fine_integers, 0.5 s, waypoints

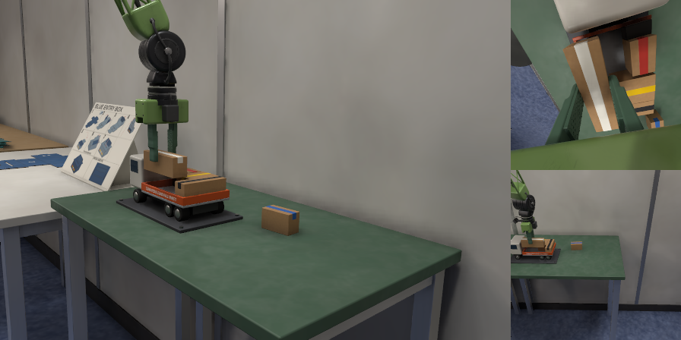R 666 99 129, 0 0 -100, 91 42 0, 36. Base. Camera 563 -960 313, 29 94 -19, 96 -29 3
66580,9932,12862,-16955,-26436,-18,3593,0,0,0

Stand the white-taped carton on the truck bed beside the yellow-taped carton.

66874,9802,9775,-16981,-26462,-44,2802,-1,-4,0
